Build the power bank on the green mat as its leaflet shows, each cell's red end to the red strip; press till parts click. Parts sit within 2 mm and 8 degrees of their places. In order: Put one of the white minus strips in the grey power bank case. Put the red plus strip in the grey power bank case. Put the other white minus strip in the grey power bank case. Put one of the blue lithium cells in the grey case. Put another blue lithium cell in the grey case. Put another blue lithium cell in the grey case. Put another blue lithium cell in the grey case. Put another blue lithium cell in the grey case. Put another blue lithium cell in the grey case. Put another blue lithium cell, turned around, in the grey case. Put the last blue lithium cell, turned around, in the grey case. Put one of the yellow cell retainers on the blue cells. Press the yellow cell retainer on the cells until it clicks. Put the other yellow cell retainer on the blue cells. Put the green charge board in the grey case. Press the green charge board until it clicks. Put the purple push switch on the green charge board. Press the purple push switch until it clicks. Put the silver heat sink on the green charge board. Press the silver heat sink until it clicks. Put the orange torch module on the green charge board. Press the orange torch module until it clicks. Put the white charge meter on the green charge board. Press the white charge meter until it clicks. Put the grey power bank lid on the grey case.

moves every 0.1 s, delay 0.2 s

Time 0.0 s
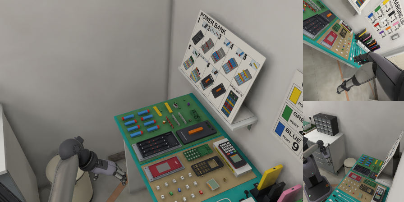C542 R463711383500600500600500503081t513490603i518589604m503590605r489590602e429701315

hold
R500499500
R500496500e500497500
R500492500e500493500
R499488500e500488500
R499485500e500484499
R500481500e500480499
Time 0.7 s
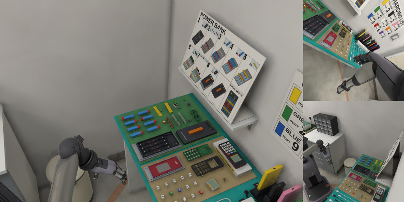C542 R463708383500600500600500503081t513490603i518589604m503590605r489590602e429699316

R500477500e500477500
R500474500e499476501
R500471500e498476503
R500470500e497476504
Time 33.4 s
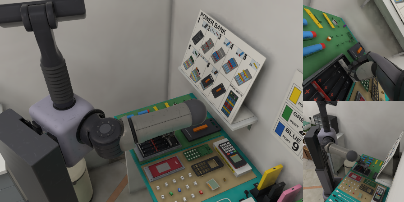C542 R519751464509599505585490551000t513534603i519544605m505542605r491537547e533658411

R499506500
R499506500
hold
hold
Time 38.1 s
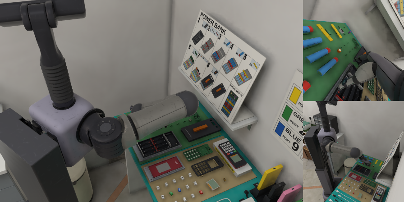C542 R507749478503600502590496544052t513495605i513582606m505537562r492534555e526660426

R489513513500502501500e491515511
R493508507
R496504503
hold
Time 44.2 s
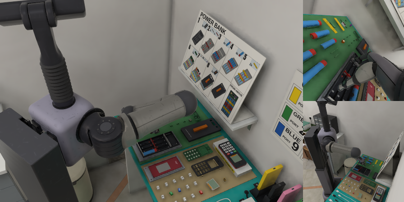C542 R498748473500600499592501539053t512494605i513583606m505536560r492534554e525661426

R498511549r500500501
R499514537i500503499
R499516525
R499511513
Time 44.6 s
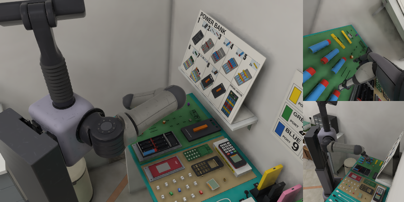C542 R498751491500600499592501540053t512494605i513582606m505537562r492534555e517664436

hold
hold
hold
R500506499t500503500i500500499
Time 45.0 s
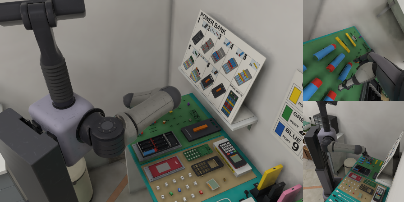C542 R497754495500600500592500540053t512494605i513582606m505537562r492534556e515667438

R500512500501499500500t500504500i500499499
R499511500t500504500i500499499
Rt500504500i500501499
R499501499500500499500t500504500i500507499
hold
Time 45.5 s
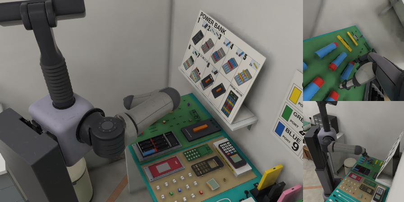C542 R498758495500600501591500541047t512498605i513578607m505537562r492534556e515669438

Rt500499500
Rt500505501i500496501m500500499r500500499
Rt500512500i500488502m500500497r500500497
R500498500t501518500i500483502
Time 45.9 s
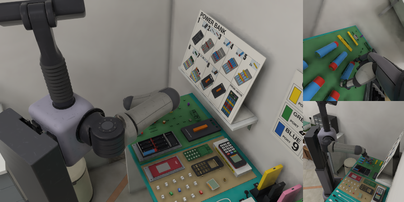C542 R498758495500600500591499541046t512501605i513582606m505537562r492534555e515669438

R499490499m500500497
R499482495i501487501m500500497r500500498
R499476481t501515499r500500498e514486487
R498477465m500500497r500500498
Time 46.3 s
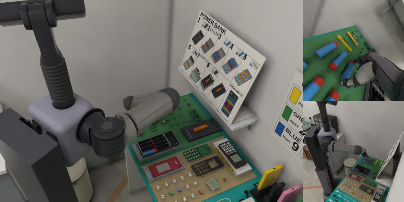C542 R498756495500600500591499541040t513504605i512577607m505537559r492534553e515667438

R498482452i500487501r500500498
R497488445
R496494443m500500498r500500498
R496497443
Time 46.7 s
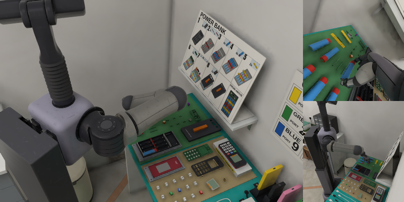C542 R497749482500600501591499541040t513505605i513578607m505537556r492534550e523662430

R496500444
R497502448499501500500m500501498r500501498e513503478
R497505458e510507482
R497507471
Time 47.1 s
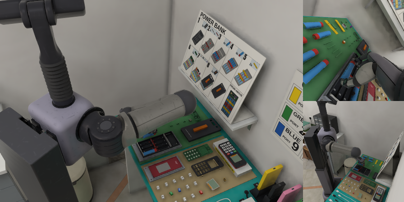C542 R496748461500600501591499541040t513505605i513578607m505537554r492534549e528660421

R498505484
hold
hold
hold
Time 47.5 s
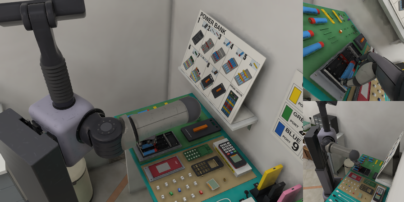C542 R496750451500600500592500540040t513505605i513578607m505538553r492535547e530663418

hold
hold
hold
R500499501
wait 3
R499500500500500501500
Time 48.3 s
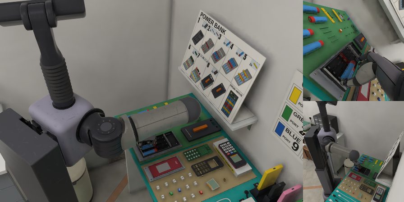C542 R496750451500600500592500540040t513505605i513578607m505538553r492535547e530662418

R498501500499500502500
R498502500499501503500
R498504501499501503500
R499505501
R499505500
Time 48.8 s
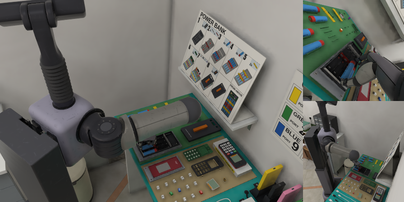C542 R496751451498600499592502539040t513505605i513578607m505538553r492535547e530663417

R499505500
R499505500
R499505500
R499505500
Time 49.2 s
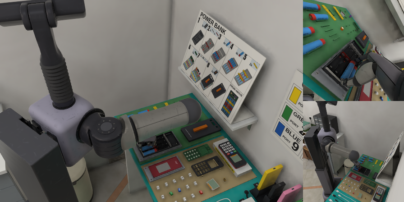C542 R496753451497600499592504539041t513505605i513578607m505538553r492535547e530664418

R499506500
R500500501500500500500
R500499500
hold
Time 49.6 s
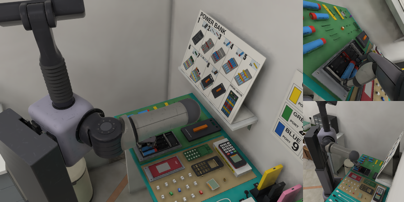C542 R495754451497600499592503539041t512505605i512578607m505538553r492535547e530664418

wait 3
Rt500514500i501488501r500501500
R499500500t500507500i500494501
R499499500t500499500i500501500r500499500
Rt500498500i500502500r500499500
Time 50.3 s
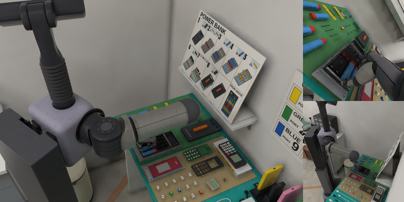C542 R496753451497600499592503539041t512504605i513579607m505538553r492536547e530664418

R499497501t500497500i500502500
R498488502t500497500i500502499
R496480507t500495500i500503499m500500501r500500501
R487482524t500493500m500499505r500499504
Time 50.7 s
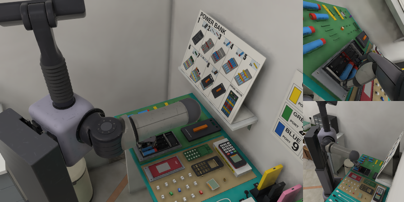C542 R495751452497600499592503539046t512501605i513581606m505538553r492535547e530663418

R478491542499500499500r500499505
R470498556i500502500m500500505r500499505e473508543
R467500560500500499500t501499500m500500505r500500505e468512543
R467501560501499499500e465513540
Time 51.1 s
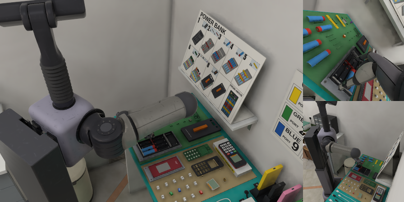C542 R489748464498600499592503539053t512494605i513584605m505537557r492534552e524662427

R468502558501499499500m500499503e463512537
R471505553e463514532
R475510546501500499500m500500501e465517526
R481514534t500499500
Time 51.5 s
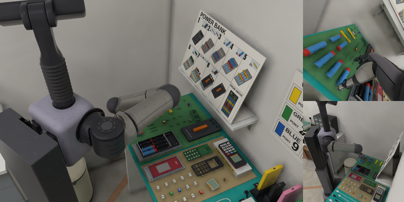C542 R478749485499600499592501540054t513494605i513585605m505536562r492534555e511666441

R487515524
R493511512
hold
hold
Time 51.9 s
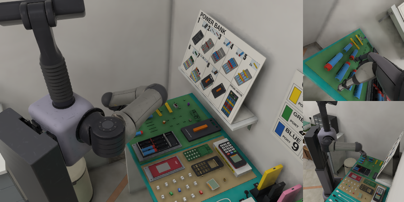C542 R473754495500600499592501539055t513493604i513585605m505537562r492534555e503672446

hold
hold
R500499500
hold
R501499500
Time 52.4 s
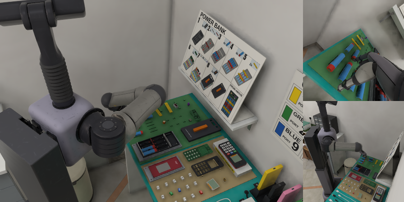C542 R473754495500600500592500540055t513493604i513585605m505537562r492534555e503672447

hold
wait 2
R499506499t500504500i500496500
R499512499500499500500t500505500
R499511499t500505500i500496500
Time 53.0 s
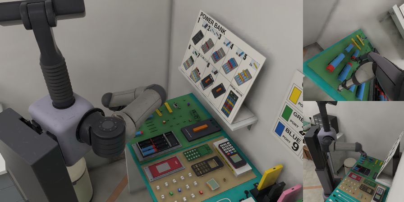C542 R473755495500600500592500540053t513494605i513583605m505537562r492534555e503672446

R499506499t500504500i500496500
Rt500505500i500495500
hold
Rt500504500i500501500
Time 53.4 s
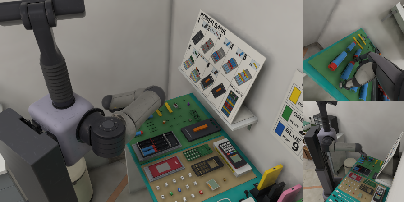C542 R473758495500600499591501540046t513499605i513579605m505537562r492534555e502674446

Ri500497500
Rt500509501i501489501m500500498r500500499
R500498500t500515500i501482500m500500497r500500497
R500490499t500517500i501482500
R502482496t501518499m500500497
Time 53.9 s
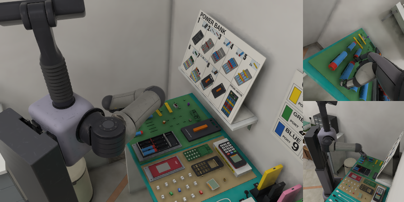C542 R473758495500600500591501540041t513503605i513575606m505537561r492534554e502674446

R508477483i501483499r500500498
R516477468m500500497r500500498
R522482456r500500498
R526488450e536486471
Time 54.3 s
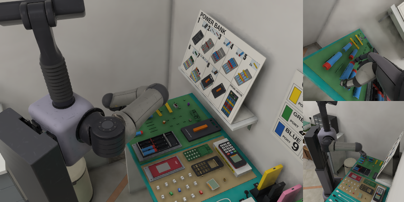C542 R476751490500600500591500541040t513503605i513575606m505537557r492534551e508668444

R527494448m500500498r500500498
R527497448
R526500450
R524502453m500500498r500501498
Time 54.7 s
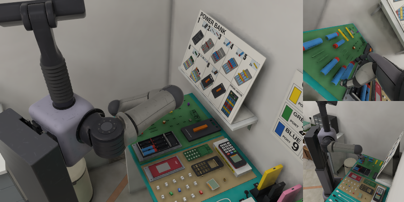C542 R485748472499600500591500541040t513503605i513575606m505537555r492534549e520663433

R518505462
R512506473
R506505486
Rm500501499r500501499
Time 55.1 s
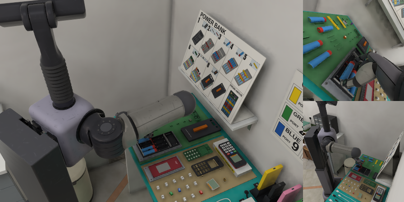C542 R493750457499600500591501541040t513503605i513575606m505537553r492535547e527661424

hold
hold
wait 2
R499500500
hold
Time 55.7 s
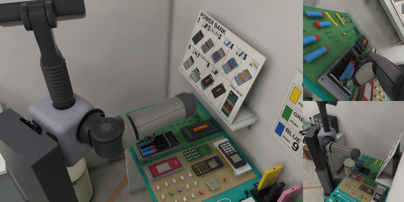C542 R494750456500600500591501540041t513503605i513575606m505538552r492536546e527662423

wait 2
R499500501500501500500
R500501501499502502500
R501503501
R501504500
R500505499
R499505500
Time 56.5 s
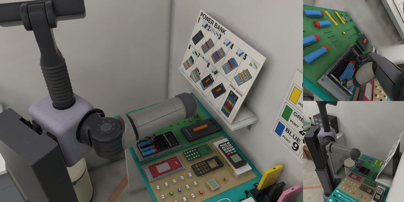C542 R494751456498600499592503539041t513503605i513575606m505538552r492536546e528662422

R499505500
R499505501e501505499
R499504500e501506498
R499505500
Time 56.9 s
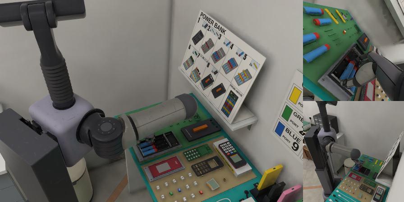C542 R494753456498600499592503539041t513503605i513575606m505538552r492536546e527664423

R499505500
R499499501
R500499500
hold
